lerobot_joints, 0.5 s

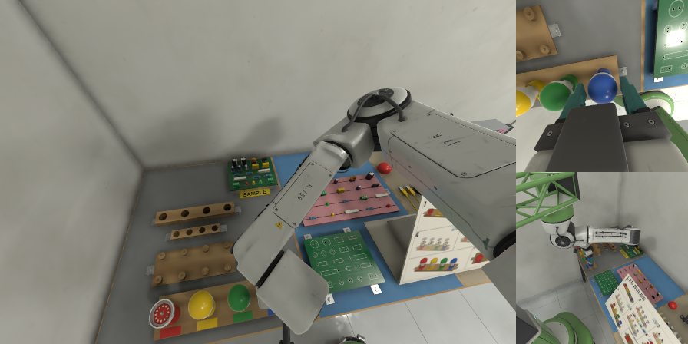R joints 40 79 -122 139 -128 83 -49, 539 79 95, 12 -5 -99, -41 -91 0, 65. Torso joints 539. Base. Camera 506 152 616, 53 -35 -77, -55 -83 0
{"j1.pos": 39.8, "j2.pos": 79.0, "j3.pos": -122.1, "j4.pos": 138.8, "j5.pos": -128.1, "j6.pos": 83.4, "j7.pos": -49.4, "grip.pos": 69, "t1.pos": 539.1, "forward.pos": 0.0, "left.pos": 0.0, "turn_left.pos": 0.0}

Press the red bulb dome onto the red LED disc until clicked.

{"j1.pos": 43.5, "j2.pos": 85.1, "j3.pos": -115.8, "j4.pos": 140.2, "j5.pos": -119.8, "j6.pos": 82.3, "j7.pos": -52.2, "grip.pos": 69, "t1.pos": 539.8, "forward.pos": 0.0, "left.pos": 0.0, "turn_left.pos": 0.0}
